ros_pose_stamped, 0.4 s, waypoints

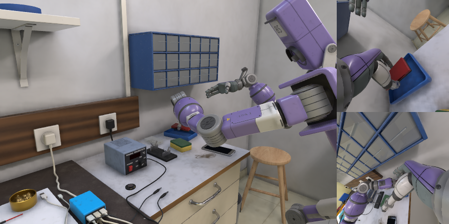R 592 -75 985, -10 95 -29, 99 7 -11, 96, tips 15 -12 123, 21 106 124, 4 106 125, -13 107 122. L 702 83 806, 40 -5 -92, -17 98 -13, 28, tips 15 -17 124, 16 -74 126, 6 -45 63, -10 -43 56. Camera -75 975 1180, 68 -69 -24, -71 -70 -1
right_pose: {position: {x: 0.5924, y: -0.0748, z: 0.9851}, orientation: {x: -0.571, y: -0.564, z: -0.374, w: 0.465}}
right_gripper: {position: 0.0960}
right_thumb: {thumb_x: 0.0149, thumb_y: -0.0120, thumb_z: 0.1231}
right_index: {index_x: 0.0211, index_y: 0.1056, index_z: 0.1242}
right_middle: {middle_x: 0.0039, middle_y: 0.1063, middle_z: 0.1253}
right_ring: {ring_x: -0.0126, ring_y: 0.1067, ring_z: 0.1216}
left_pose: {position: {x: 0.7022, y: 0.0832, z: 0.8062}, orientation: {x: -0.097, y: 0.974, z: -0.045, w: 0.201}}
left_gripper: {position: 0.0275}
left_thumb: {thumb_x: 0.0147, thumb_y: -0.0166, thumb_z: 0.1244}
left_index: {index_x: 0.0158, index_y: -0.0737, index_z: 0.1255}
left_middle: {middle_x: 0.0062, middle_y: -0.0446, middle_z: 0.0632}
left_ring: {ring_x: -0.0099, ring_y: -0.0425, ring_z: 0.0557}

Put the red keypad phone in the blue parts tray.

right_pose: {position: {x: 0.5922, y: -0.0747, z: 0.9854}, orientation: {x: -0.570, y: -0.564, z: -0.374, w: 0.465}}
left_pose: {position: {x: 0.7124, y: 0.0823, z: 0.8029}, orientation: {x: -0.101, y: 0.973, z: -0.044, w: 0.205}}
left_gripper: {position: 0.0129}
left_thumb: {thumb_x: 0.0160, thumb_y: -0.0374, thumb_z: 0.1204}
left_index: {index_x: 0.0174, index_y: -0.0530, index_z: 0.1205}
left_middle: {middle_x: 0.0062, middle_y: -0.0446, middle_z: 0.0631}
left_ring: {ring_x: -0.0099, ring_y: -0.0426, ring_z: 0.0557}
